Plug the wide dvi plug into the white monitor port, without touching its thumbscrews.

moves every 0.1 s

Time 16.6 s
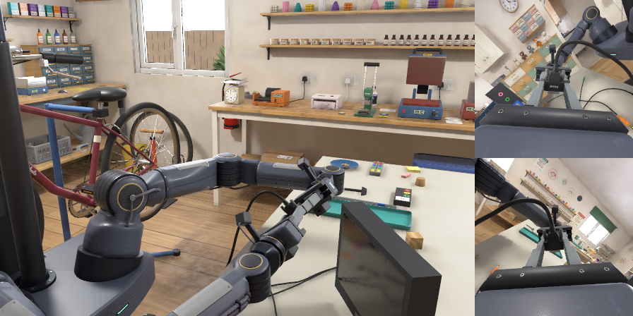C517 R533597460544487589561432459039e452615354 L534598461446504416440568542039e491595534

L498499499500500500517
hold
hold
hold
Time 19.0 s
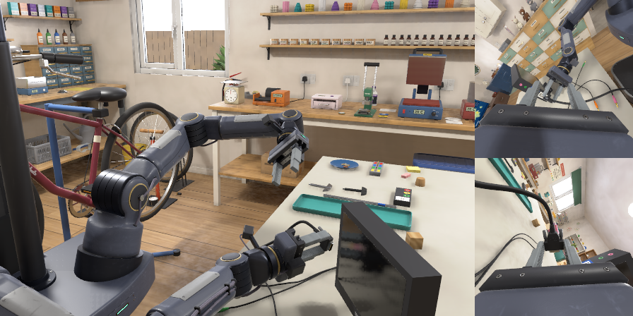C517 R551610451589495546510405470039e456607358 L529581478483536408439569539056e464568552

R508507491489513497500
R507506491489513498500
R506506491489513499500
R505506491489513499500
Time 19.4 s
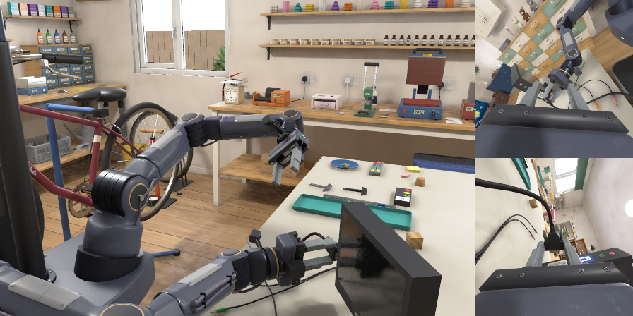C517 R554614447596498528502401486039e459601364 L530581478483536408439569539056e464568552

R504504491490512500500
R502503492492510500500
R500502493494507500500
R499501496496504500500
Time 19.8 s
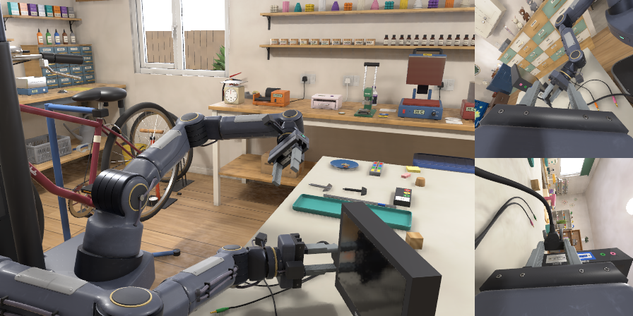C517 R556616444599501513501400499039e461598369 L530581478483536408439569539056e464568552

hold
hold
hold
R499498500
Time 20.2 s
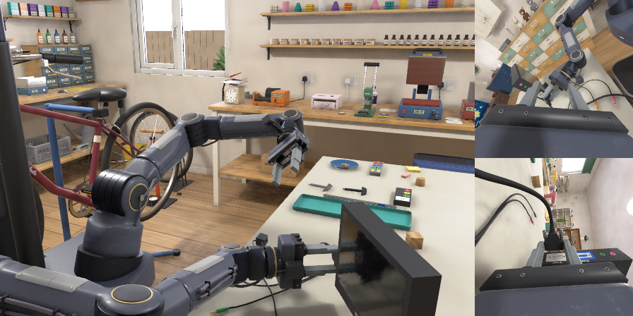C517 R556616443599501512501400500039e461598369 L530581478483536408439569539056e464568552

hold
R500498500
hold
hold
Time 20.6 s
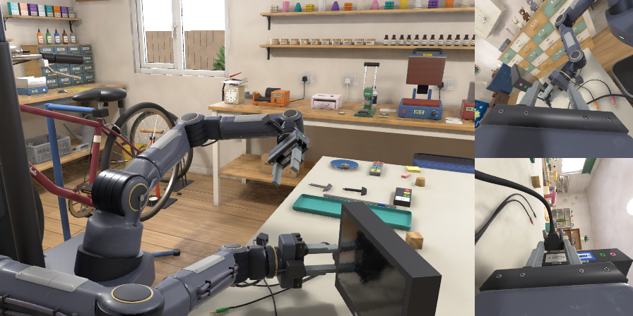C517 R556616443599501512501400500039e461598369 L530581478483536408439569539056e464568552

R498499500
hold
hold
hold
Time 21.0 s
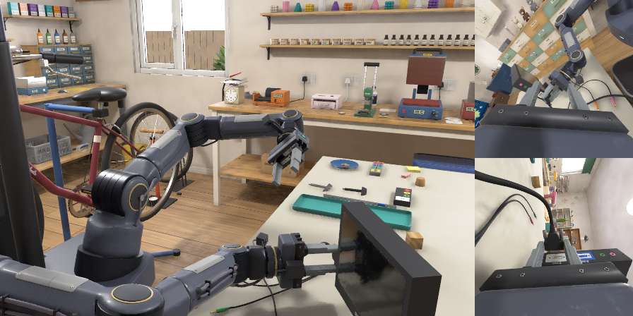C517 R556616443599501512501400500039e461598369 L530581478483536408439569539056e464568552

hold
hold
hold
hold
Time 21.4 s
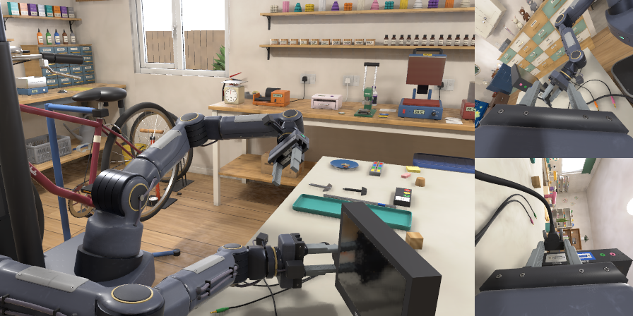C517 R556616443599501512501400500039e461598369 L530581478483536408439569539056e464568552

hold
hold
hold
hold
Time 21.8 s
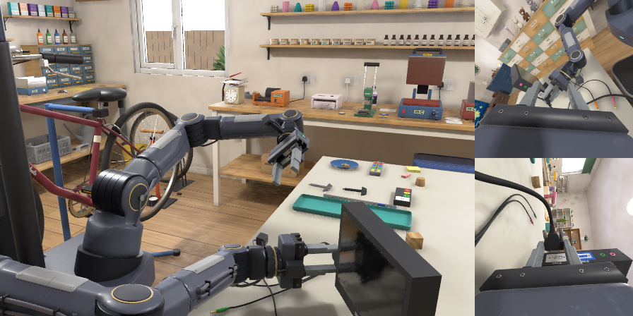C517 R556616443599501512501400500039e461598369 L530581478483536408439569539056e464568552

R500497496
R501497492501501499500
R501497492
R501497494
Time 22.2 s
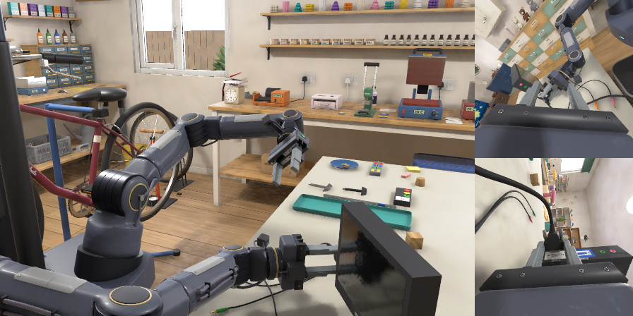C517 R557615441599501511501400500039e461598368 L530581478483536408439569539056e464568552

R500497496
hold
hold
R499499499
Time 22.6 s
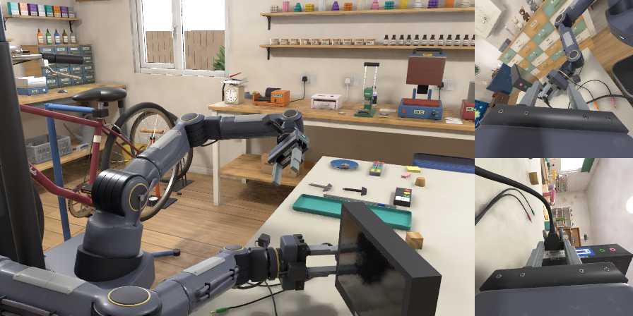C517 R557615440599501511501400500039e460597367 L530581478483536408439569539056e464568552

hold
hold
hold
hold
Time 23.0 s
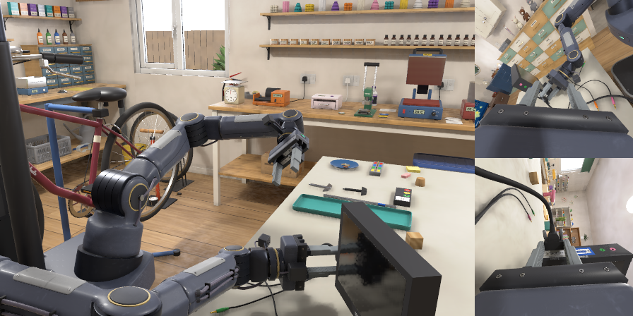C517 R557615440599501511501400500039e460597367 L530581478483536408439569539056e464568552

hold
hold
hold
hold
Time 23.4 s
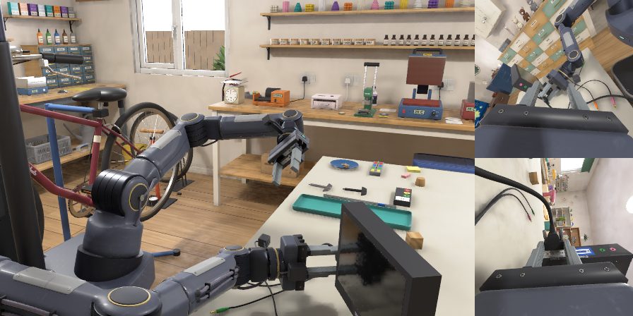C517 R557615440599501511501400500039e460597367 L530581478483536408439569539056e464568552

R499498498500501500500
R499498496
R500498496
R500499495499501499500
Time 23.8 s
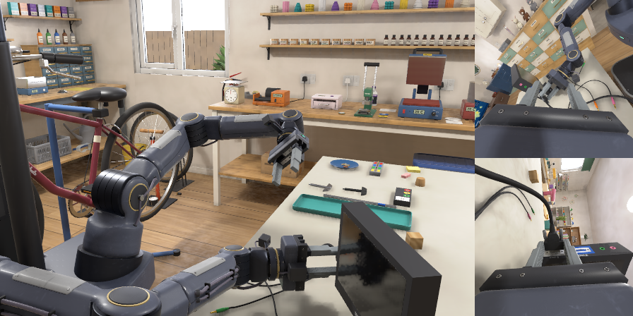C517 R557615439599501511501400500039e460597367 L529581478483536408439569539056e464568552

R500499494499502499500
R501498492500503500500
R501498491
R502498489500504499500 L498499499
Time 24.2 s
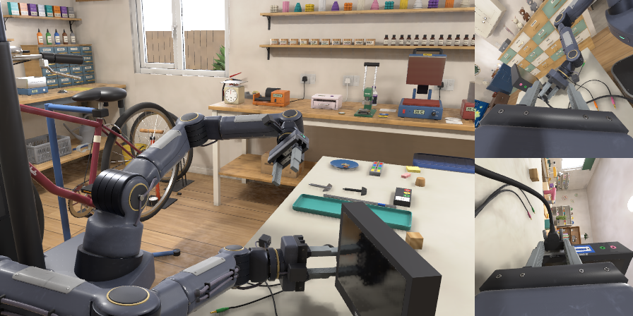C517 R557615439600501510501400500039e460597367 L530581479483536408439569539056e464568552

R502498487
R503498485500504499500
R503498483
R503498480500506499500
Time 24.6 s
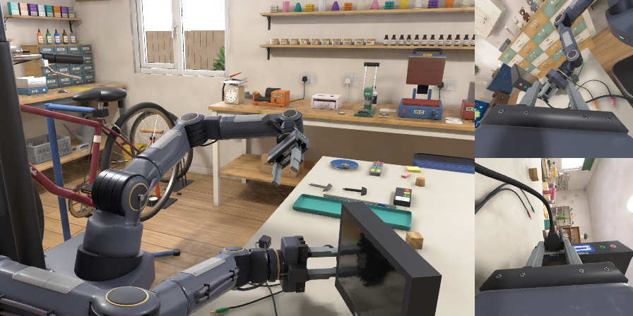C517 R557615438599501510501400500039e460597366 L529581479483536408439569539056e464568552

R504498478
R504498479500507500500
hold
R504498482500506499500
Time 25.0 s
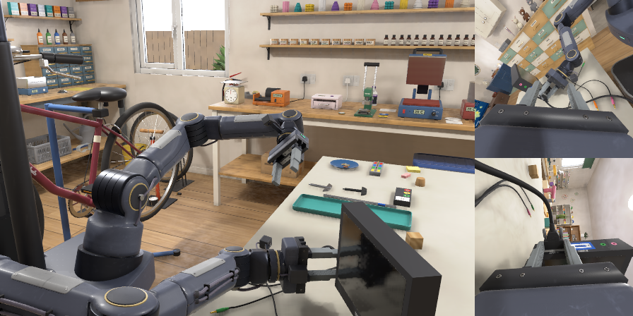C517 R557615437600501509501400500039e460597365 L529581479483536408439569539056e464568552

R502498487500504499500
R501498493500502499500
R500498499500499499500
R499498503500498499500
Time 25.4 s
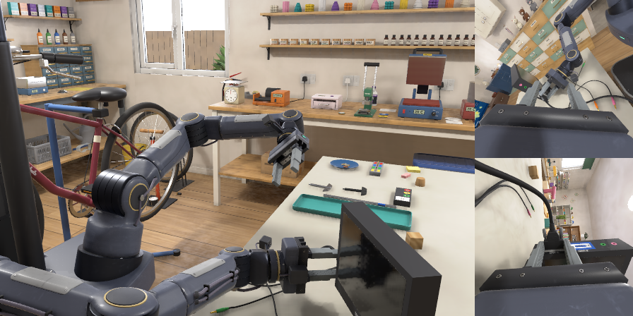C517 R557615437600501510501400500039e460596365 L529581478482536408439569539056e464568552

R498498504
R498498504500499499500
R498498505
hold
